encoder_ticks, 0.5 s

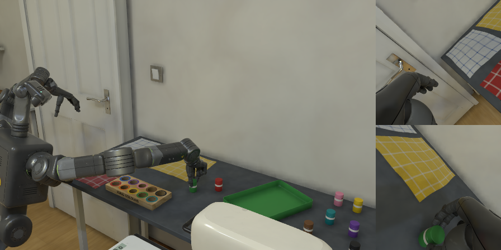R joints -25 114 26 74 134 -49 -37, 577 -507 49, 0 -1 -100, 92 39 0, 29, tips 15 23 125, 24 66 126, 6 67 125, -10 40 66, -22 39 60. L joints 132 56 -66 122 95 -103 61, 419 201 244, 0 0 -100, -100 10 0, 96, tips 15 12 123, 21 -106 124, 4 -106 125, -13 -107 122, -28 -104 102. Torso joints 127. Base. Camera -482 -1438 831, 69 63 -35, 67 -74 0
1769,3349,2343,2890,3571,1493,1625,29,15,23,125,24,66,126,6,67,125,-10,40,66,-22,39,60,3555,2683,1292,3434,3134,877,2747,96,15,12,123,21,-106,124,4,-106,125,-13,-107,122,-28,-104,102,127,0,0,2048

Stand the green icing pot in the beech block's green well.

1768,3349,2343,2890,3571,1493,1625,11,16,37,121,23,62,124,6,60,123,-10,40,61,-20,39,55,3555,2683,1292,3434,3134,877,2747,96,15,12,123,21,-106,124,4,-106,125,-13,-107,122,-28,-104,102,127,0,0,2048
